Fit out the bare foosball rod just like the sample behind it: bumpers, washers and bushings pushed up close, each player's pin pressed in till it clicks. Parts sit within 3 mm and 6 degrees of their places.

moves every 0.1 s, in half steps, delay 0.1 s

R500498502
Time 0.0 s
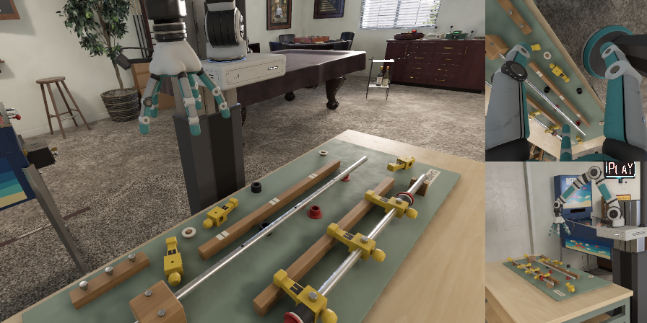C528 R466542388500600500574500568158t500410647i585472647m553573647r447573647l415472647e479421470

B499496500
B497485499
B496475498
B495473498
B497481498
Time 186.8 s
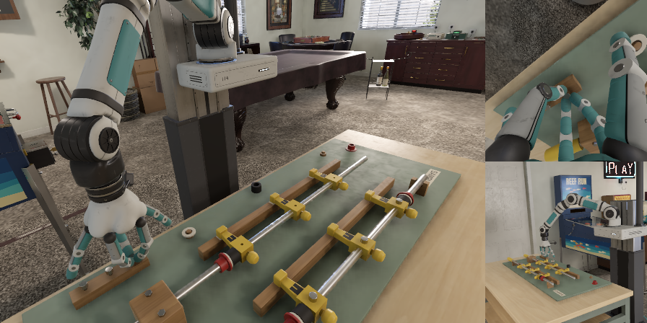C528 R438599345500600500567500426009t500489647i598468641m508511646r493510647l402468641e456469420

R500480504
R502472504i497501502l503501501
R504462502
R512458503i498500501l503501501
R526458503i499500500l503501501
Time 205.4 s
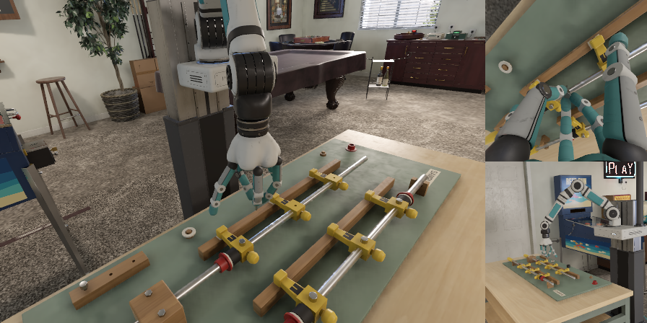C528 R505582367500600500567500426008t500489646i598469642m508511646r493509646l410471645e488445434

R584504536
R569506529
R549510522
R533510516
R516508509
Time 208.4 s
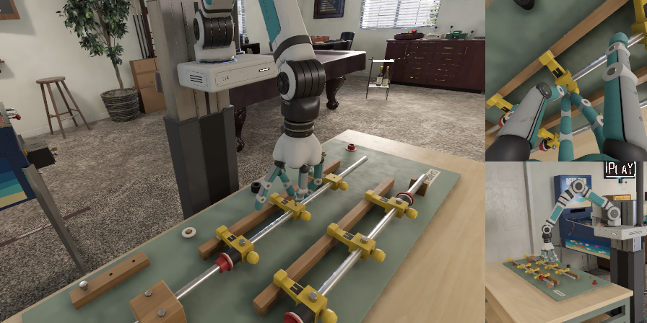C528 R525587375500600500567500426008t500489646i598469642m508511646r493509646l410471645e501447436

R500502500
R500502502
R498504502
R498506502
R498508500
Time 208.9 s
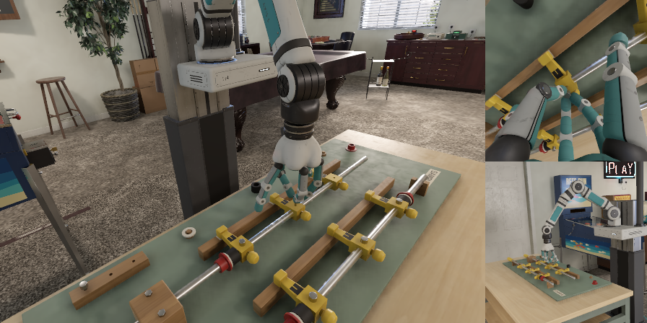C528 R525589375500600500567500426008t500489646i598469642m508511646r493509646l410471645e501447436

R498508500
R498508502
R498508502
R498508502
hold
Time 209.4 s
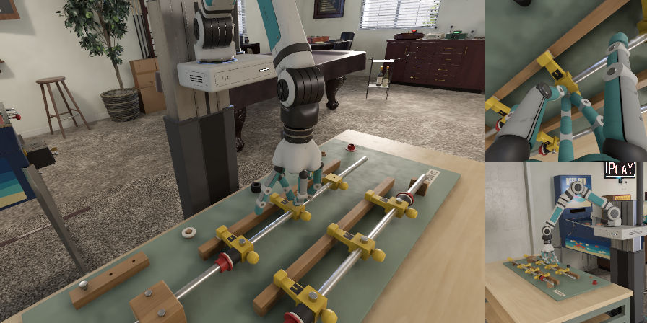C528 R525590375500600500567500426008t500489646i598469642m508511646r494509646l410471645e501449435

Rm493491494r507494495
hold
hold
Rt500505497i501499499m496495497r504496497
Rt500501500i501500500m500499500r500499500
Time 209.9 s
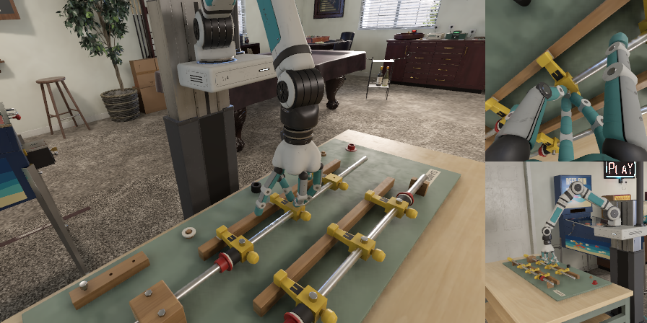C528 R525591375500600500567500426008t500489646i598469642m508511646r494509646l410471645e501449434

Rt500499500m500501500r499500500
Rm500501500r499501500
Rt500499499m500501499
Ri499500501m501501500r500501500
Rt500497500i500500501m502503500r498503500l499500499
Rt500497500
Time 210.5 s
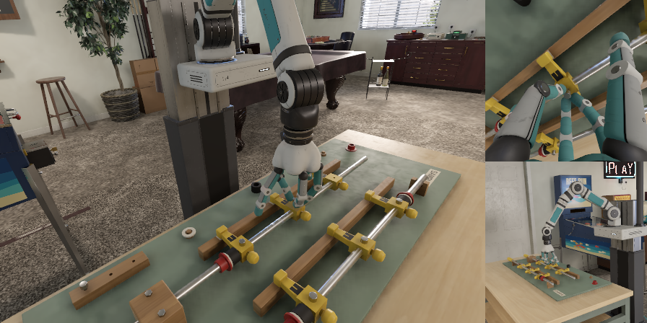C528 R525591375500600500567500426012t500486646i598469641m509513646r492510647l410471645e501449434

R500498502t500498500i503499498m501501500l495498497
Rt500499500i509497493l489496494
Ri508497494r499501500l483494490
Ri511496491l486495490
Rl489497492
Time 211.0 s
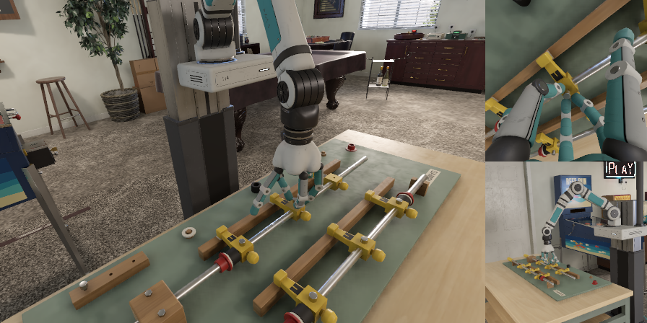C528 R525591375500600500567500426018t500484646i603467638m510514647r490513646l396466637e501449434

hold
Ri504499496l494498494
Ri503499497l496499496
R498496502l497499497
Ri504499496
R498492502l498499498
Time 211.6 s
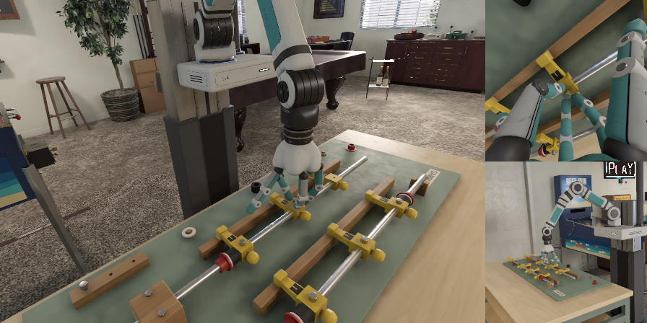C528 R525591375500600500567500426018t500484646i610464632m510514647r490514646l390464632e501449434

R498486504l496499496
R496482504
R496484504
R498488504
hold
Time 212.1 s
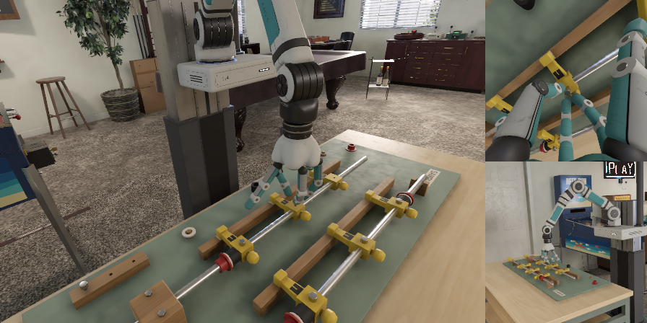C528 R525588375500600500567500426018t500484646i610464631m510514647r490514646l389464631e501447436

hold
hold
Rt500502500i502499498m498498500r502498500l498499498
Rt500504500m497496500r503496500
Rt500504500
Rt500504500m497496500r503496500
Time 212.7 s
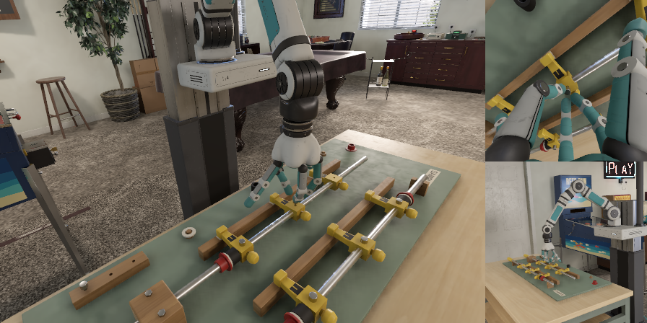C528 R525587376500600500567500426013t500486646i611464631m509512647r492511647l389464631e501446436

Rt500504500i502499498m497496500r503496500
Rt500504500m497496500r503496500
Rt500504500m496495499r504495501
Rt500504500m495494501r505494501
Rt500504500
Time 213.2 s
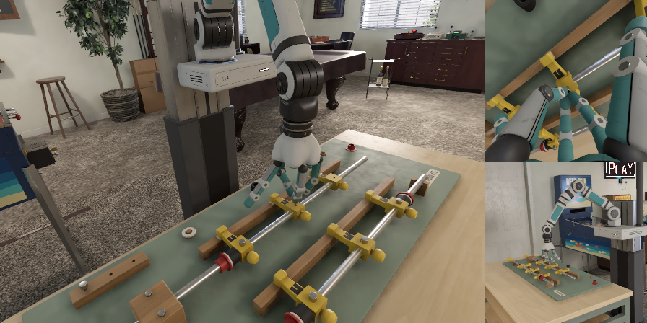C528 R525587376500600500567500426002t500492646i612464630m507507648r494507649l389464631e501446436

Rt500507496i500500499m493493494r508491495l500500499
R498500500t500509495i498501501m492492493r509490494l501500501
Rt500504498i495502504m495496497r507495497l505501504
R498500502
hold
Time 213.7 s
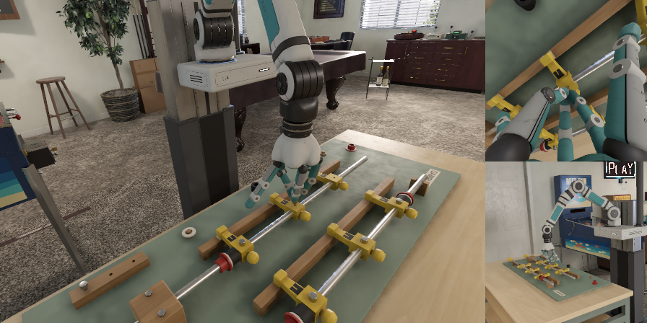C528 R525587375500600500567500426000t500494647i605466636m507505649r494504650l392465634e501446436

Rm494496497l503501502
Rl503501502
Rl503501502
Rm495496497r506496497l503501502
hold
R498502502
